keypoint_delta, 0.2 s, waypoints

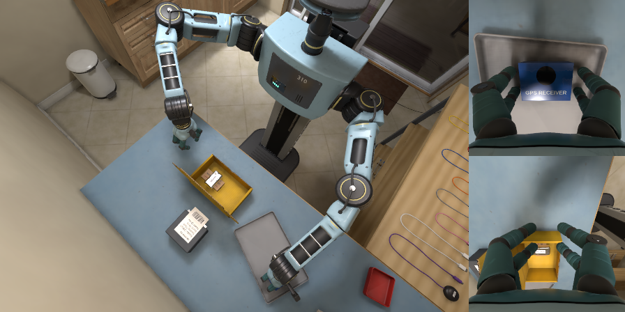R -154 789 387, 0 100 0, 66 0 75, 30, tips 19 -23 131, 19 23 131, -19 24 131, -19 -23 131. L 200 941 -111, 12 97 -21, -86 0 -50, 91, tips 19 53 131, 19 -54 131, -19 -53 131, -19 53 131. Base. Camera 963, 3 93 38, 100 -3 0

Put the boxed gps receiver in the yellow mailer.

R500500500497500496503500503t500499500i500500500m500500500r500500500 L500501500510500505490500494t500494500i500506500m500505500r500495500 B500500500
